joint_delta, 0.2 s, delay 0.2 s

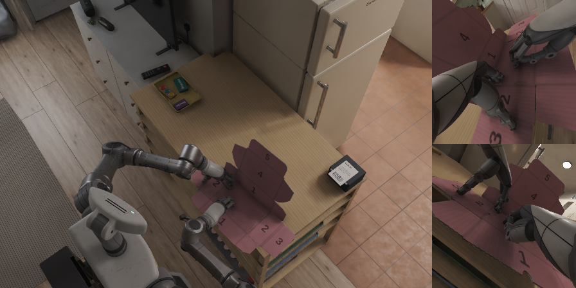R joints 38 21 -85 111 -26 -90 90, 511 55 810, 44 6 -90, 89 12 44, 3, tips 28 89 97, 25 106 135, 8 110 135, -11 102 131. L joints 30 49 -43 121 50 -63 11, 567 160 837, 2 -1 -100, -64 77 -2, 104, tips 9 10 133, 25 -112 135, 7 -112 135, -11 -113 131. Torso joints 712. Base. Camera 28 -564 2549, 33 44 -84, 78 -63 -2

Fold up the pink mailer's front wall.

R501501507492536513493497t501501498i500497501m501491502r500500500 L495494495485497509493500t500499501m500500500 T499 B500500500
